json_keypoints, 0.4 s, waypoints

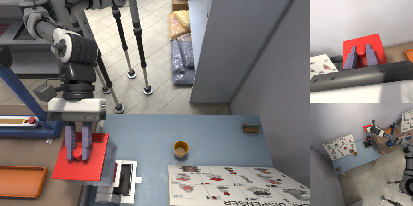R 844 -439 1132, 64 -54 -54, -65 -76 0, 22. Base. Camera 1046 -357 1525, -43 28 -86, 61 79 -5
{"arm": {"points": [766.3, -374.1, 1196.6, 857.2, -422.7, 1131.6, 829.9, -455.0, 1131.4]}, "base": [0.0, 0.0, 0.000]}

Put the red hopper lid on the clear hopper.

{"arm": {"points": [765.6, -375.0, 1194.4, 873.6, -402.7, 1129.5, 813.2, -476.0, 1129.6]}}
